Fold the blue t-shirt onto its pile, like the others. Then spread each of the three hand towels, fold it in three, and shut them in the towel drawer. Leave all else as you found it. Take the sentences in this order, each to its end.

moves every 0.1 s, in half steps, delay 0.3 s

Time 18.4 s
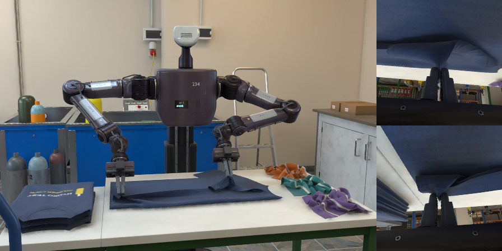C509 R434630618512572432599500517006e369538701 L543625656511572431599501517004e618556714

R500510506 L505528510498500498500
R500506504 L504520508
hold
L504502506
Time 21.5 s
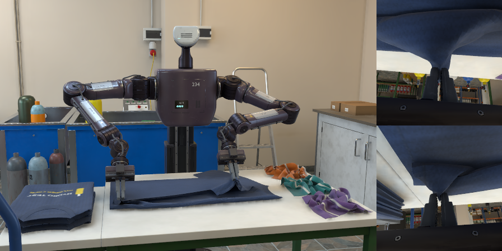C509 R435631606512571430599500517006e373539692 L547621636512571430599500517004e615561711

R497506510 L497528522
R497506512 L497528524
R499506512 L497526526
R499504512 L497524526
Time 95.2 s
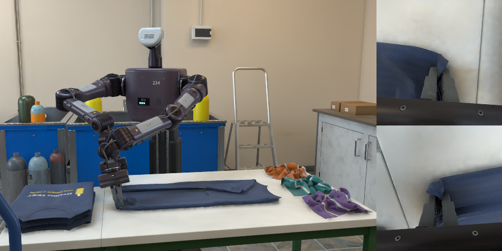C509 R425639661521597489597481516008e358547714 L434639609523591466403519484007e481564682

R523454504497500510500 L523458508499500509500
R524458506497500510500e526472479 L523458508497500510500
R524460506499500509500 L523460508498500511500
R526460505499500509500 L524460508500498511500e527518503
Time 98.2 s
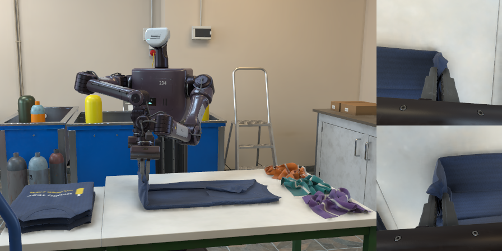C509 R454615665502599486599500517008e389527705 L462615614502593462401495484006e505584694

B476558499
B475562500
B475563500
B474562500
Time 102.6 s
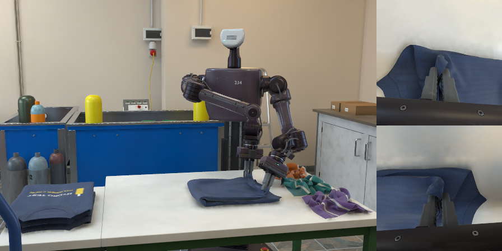C509 R566631682493599485598510516008e506537712 L575631631461580455414450486006e626602730

L499500503501500502500
hold
L498500501
hold
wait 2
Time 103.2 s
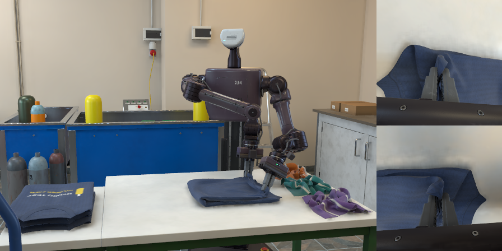C509 R566631682493599485598510516008e506537712 L575631631460580456415450486006e626602730

hold
L499496503e514494492
Le543482483
Le561470476
Le566464472
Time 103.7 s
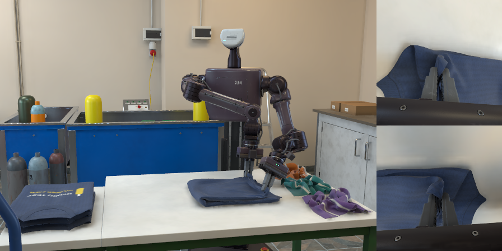C509 R566631682493599485598510516008e506537712 L575631631460580456415450486006e627602730

Le562460472
Le557456471
Le550454470
Le544452470
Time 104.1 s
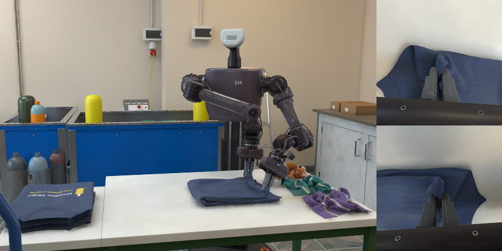C509 R566631682492599485598510516008e506537712 L575631631460580456415450486006e641595725

Le540450471
Le536448471
Le530448471
Le524450473
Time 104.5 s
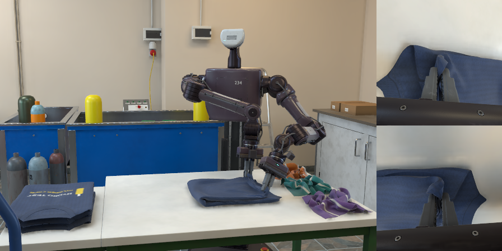C509 R566631682493599485598510516008e506537712 L575631631460580456415450486006e652584719

Le520450473
Le516452474
Le512454476
Le508454476
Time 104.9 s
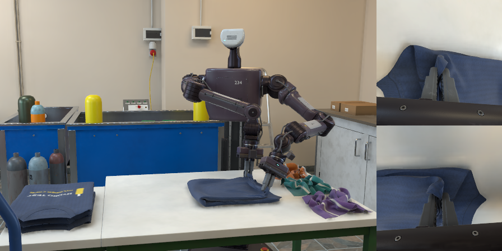C509 R566631682493599485598510516008e506537712 L575631631460580456415450486006e658573713

Le504456477
Le502456478
Le501460480
L499498503e499460481
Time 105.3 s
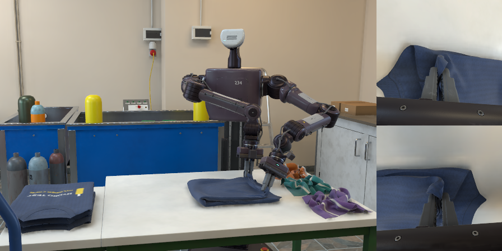C509 R566631682493599485598510516008e506537712 L575631631460580456415450486006e661562708

Le494460479
Le492460480
Le493464483
hold
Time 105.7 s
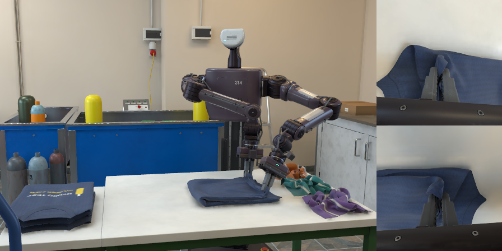C509 R566631682492599485598510516008e506537712 L575631631460580456415450486006e661553704

L499498503
hold
hold
hold
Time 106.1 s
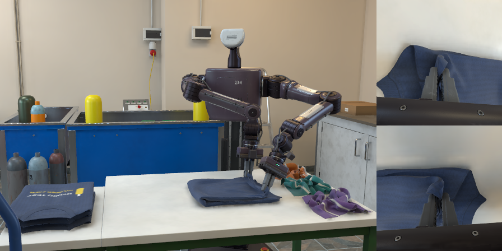C509 R566631682493599485598510516008e506537712 L575631631460580456415450486006e661548703

R499498503500500500514 L499498503499500498516
hold
hold
hold
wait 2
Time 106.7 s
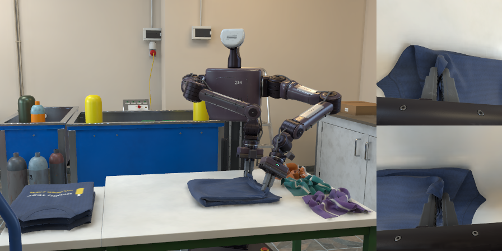C509 R566631682492599485598510516010e506537712 L575631631461581456414450486006e661548702

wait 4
R501500502 L501498504
R508506503500500496500 L510502505500500496500
R519510505502500489500 L519506505502500489500
R529508508502500484500 L531508507503500481500
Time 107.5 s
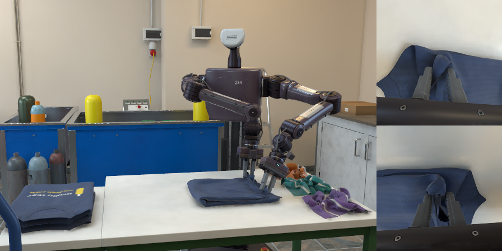C509 R566631682492599485598510516022e506537712 L575631631461580456414450486022e661548703

R536506510503500481500 L540506508504500477500
R538502509503500481500 L543500511503500475500
R533496508502500484507 L539494511504498473507
R520484507501500487500 L526484507504498473500e475480475
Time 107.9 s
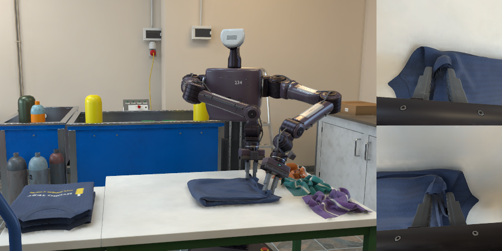C509 R572633683501599486599501516022e504540712 L580633632469585457410460485022e660547702

R506476504500500489513e478490500 L512474504505500474512
R496468501500500494500e485480500 L503466503503500480500
R494460500500500496509 L499462503503500486505e478488483
R492460501 L499462503502500489500
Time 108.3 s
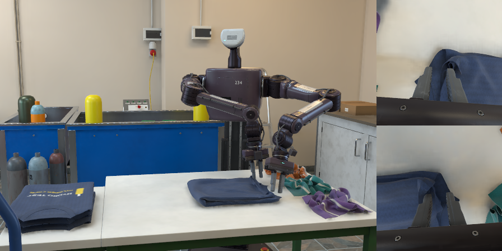C509 R578631684512599488598490516023e501540712 L588631633486590459404478484034e657543698

R488464503501500497500 L499466503503500490500
R492472501 L496472500
R492484501 L496486501500500496500
L497492503
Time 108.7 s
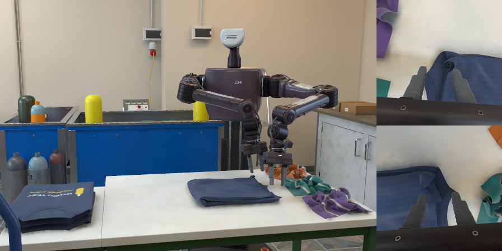C509 R576623684515598488598487516039e497536712 L588624634496592461402489484039e653540695

hold
hold
R483498500498500501503 L480498499500500500503
R462496496499500503504 L459496494501500497504
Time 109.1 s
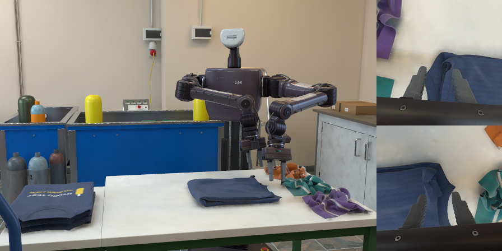C509 R575621683516598489598486516039e496536712 L588621633498592462402492484039e652539695

R441496491e461488505 L439496492502500495500
R429496489499500503506 L425494489502500495506
R427496488500500504500 L420494488502500493500
R427496490500500504500 L420494488502500493500
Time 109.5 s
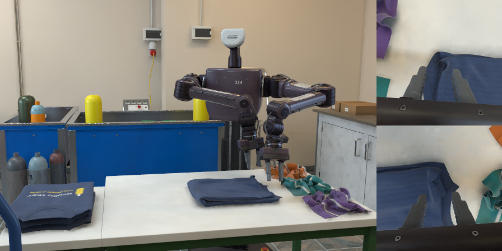C509 R570620683515598488598487516039e490534713 L582620632499593462402493484043e644539690

R427494490500500504500 L422494488502498495500
R427494490500500504504 L423492489502500495504
R427494490e453484518 L423492489502500493500
R427494488499500503500e459486520 L422494487502500493500
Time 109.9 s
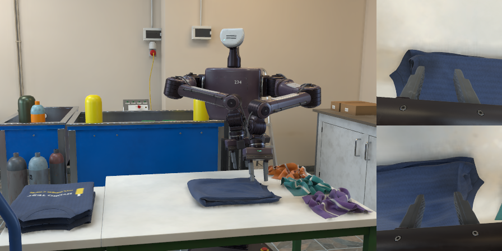C509 R554620680512599488598490516045e479532716 L565620629504593464401498484045e625539684

R427494488500500504500 L420494488502500495500e389498507
R430496491500500504503 L425494489502500495503
R450494492499500503500 L445490491
R469500497 L467498498499500498500
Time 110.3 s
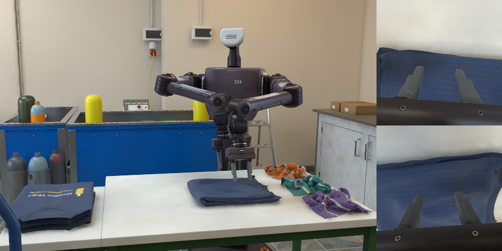C509 R538619677510599487598493516049e469530721 L547619626508594466401503483049e602539684

R489498498 L489498498
hold
R503498501
hold
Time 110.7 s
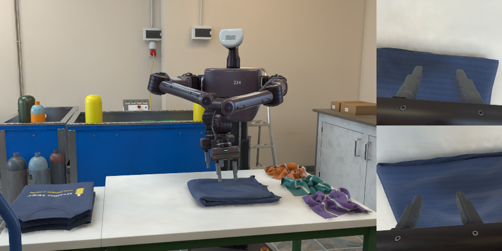C509 R528618675508599487598494516052e464529723 L536618624511594467402505483052e589538687

hold
hold
hold
L504498505
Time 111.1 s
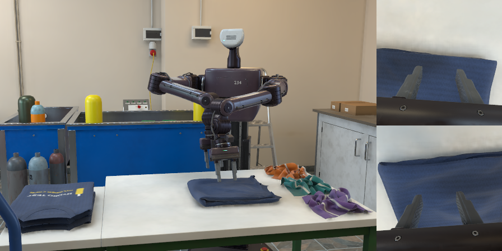C509 R528618675508599487598494516052e464528723 L536618624510594467402505483052e589538687

hold
L503498503
hold
hold
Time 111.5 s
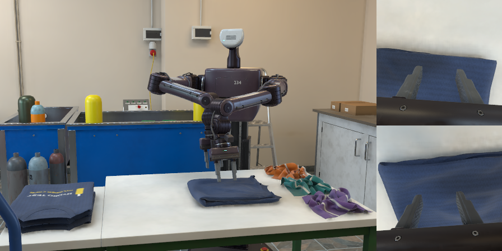C509 R528618675508599487598494516052e464528723 L536618624510594467402505483052e590538687

B502496500
B506484500
B511470500
R490500502500500500500 B515460500
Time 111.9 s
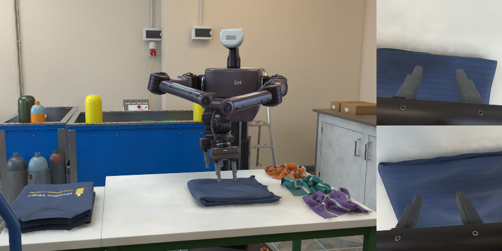C509 R528618675508599487598494516052e463528723 L536618624510594467402505483052e589538687

B515458499
B513465500
L508496503500500500500 B508479500
hold
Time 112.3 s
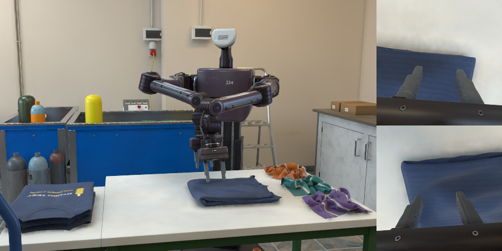C509 R510618673508599487599494516052e447528722 L519618622511594467402505484052e572538685

hold
hold
R496500501
hold
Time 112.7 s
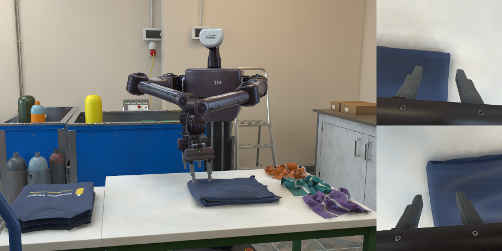C509 R506618673507599487599495516052e442528721 L514618621511594467402505483052e567538684

hold
hold
L506498504
hold
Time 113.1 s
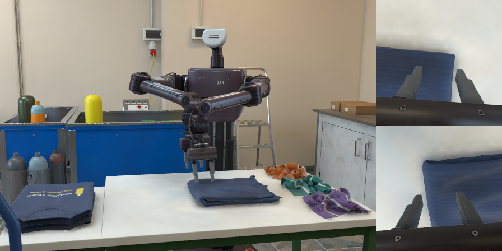C509 R505618673508599487599495516052e442528721 L513618622511594467402506484052e566538685

hold
R498512501500500496500 L499512503501500497500
R497524499502500493500 L496522501502500495500
R496520500500500496500 L496516501502500495500e463524516
